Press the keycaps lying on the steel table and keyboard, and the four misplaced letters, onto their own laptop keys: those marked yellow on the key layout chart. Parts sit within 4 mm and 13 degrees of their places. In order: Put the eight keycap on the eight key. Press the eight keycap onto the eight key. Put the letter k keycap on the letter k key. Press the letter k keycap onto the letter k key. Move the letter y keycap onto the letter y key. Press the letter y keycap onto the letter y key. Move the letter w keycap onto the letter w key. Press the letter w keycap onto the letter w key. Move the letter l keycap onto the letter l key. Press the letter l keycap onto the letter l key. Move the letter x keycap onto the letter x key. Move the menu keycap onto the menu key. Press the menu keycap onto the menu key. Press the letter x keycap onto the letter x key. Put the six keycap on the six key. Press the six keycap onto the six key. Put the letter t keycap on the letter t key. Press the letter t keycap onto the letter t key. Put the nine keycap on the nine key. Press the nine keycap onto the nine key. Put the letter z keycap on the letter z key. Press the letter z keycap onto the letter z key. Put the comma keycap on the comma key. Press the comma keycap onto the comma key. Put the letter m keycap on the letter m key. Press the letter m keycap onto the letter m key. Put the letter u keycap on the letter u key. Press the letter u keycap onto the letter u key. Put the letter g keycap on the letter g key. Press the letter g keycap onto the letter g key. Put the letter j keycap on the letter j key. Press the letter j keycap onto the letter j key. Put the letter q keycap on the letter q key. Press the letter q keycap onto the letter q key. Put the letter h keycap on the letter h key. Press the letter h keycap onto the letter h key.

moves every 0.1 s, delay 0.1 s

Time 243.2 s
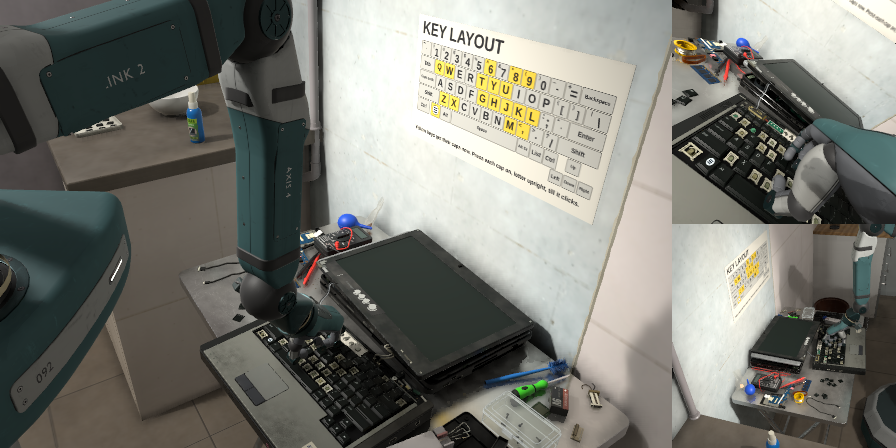C531 R490665423486599509580506560015t517526606i517569609m506543574e476525397

hold
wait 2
R490494514502498500500
R480489530505497501500
R475492537506496501500
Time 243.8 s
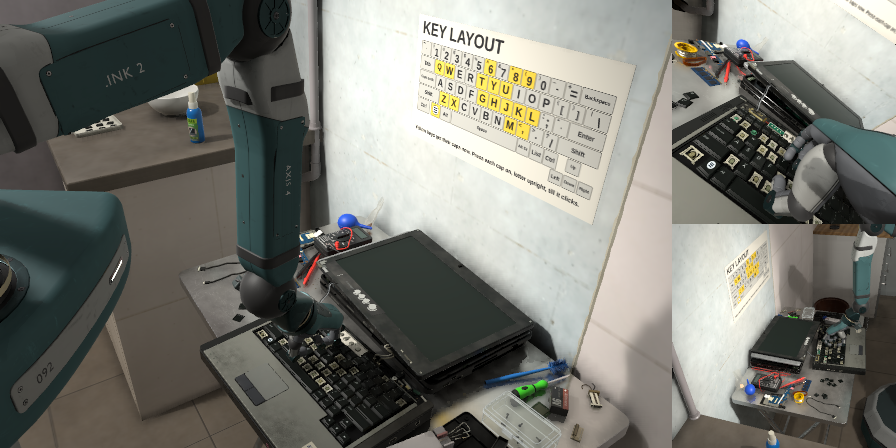C531 R489665425486598510579505561015t517526606i517568608m506543574e475524398

R473497538506496502500
R473500538506497502500
R473500538507497502500
R472500538507497503500
